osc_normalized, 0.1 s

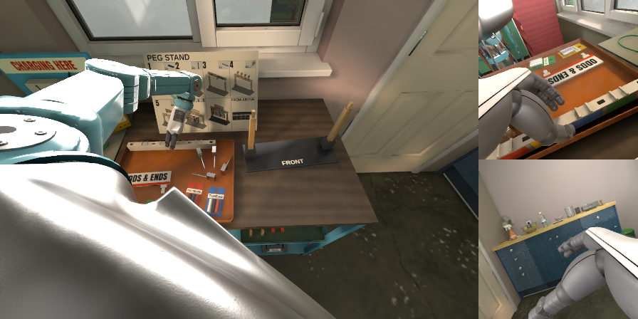R 232 -493 100, 93 16 -34, 25 -93 25, 96, tips 15 -12 123, 21 106 124, 4 106 125. L 316 542 54, -27 33 -91, 77 64 0, 36, tips 15 -22 124, 21 -73 125, 4 -72 125. Base. Head 38 55. Camera 108 44 603, 45 35 -82, 62 -79 0

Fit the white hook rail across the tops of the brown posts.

[0.000, 0.000, 0.000, 0.000, 0.000, 0.000, -1.00, 0.000, 0.000, 0.000, 0.000, 0.000, 0.000, 0.000, 0.000, 0.000, -0.002, 0.002, -0.032, 0.000, 0.000, 0.000, 0.28, 0.003, -0.013, 0.000, 0.000, 0.013, 0.000, 0.000, 0.013, 0.000, 0.000, 0.000, 0.000, 0.000, 0.000]
